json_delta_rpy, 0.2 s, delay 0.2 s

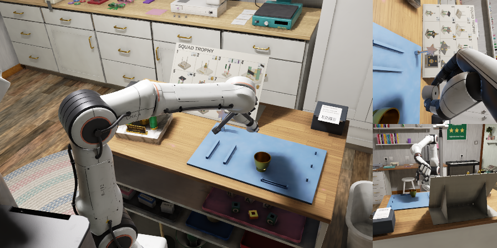R 531 -342 938, 31 -48 -82, 83 55 -1, 16, tips 21 40 176, 22 92 178, 9 62 92, -14 59 82, -31 58 74. Base. Camera -438 -347 1650, 78 19 -59, 20 -98 -5

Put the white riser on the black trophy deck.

{"arm": {"position": {"x": 11.2, "y": 44.0, "z": 13.7}, "rotation": {"roll": 0.0, "pitch": -0.2, "yaw": 5.6}, "grip": 0.01, "middle": {"middle_x": 0.1, "middle_y": 0.9, "middle_z": -1.0}, "ring": {"ring_x": 0.2, "ring_y": 1.0, "ring_z": -1.0}, "little": {"little_x": -0.6, "little_y": 1.0, "little_z": -1.0}}}
